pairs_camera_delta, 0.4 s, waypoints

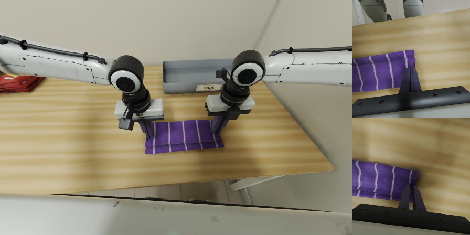R 158 47 476, 0 61 80, 100 -7 6, 10. L -102 65 462, 0 60 80, -100 7 -5, 1. Base. Head 3 53. Camera 434, 0 -61 -80

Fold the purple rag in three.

R: position x=-13 y=-3 z=-6 rotation rx=+0.0 ry=+0.0 rz=-0.1 grip=+32 | L: position x=+13 y=-5 z=-5 rotation rx=-0.1 ry=+0.0 rz=+0.0 grip=+37 | base forward=+0 left=+0 turn_left=+0.0 | head pan=+0.1 tilt=-0.1
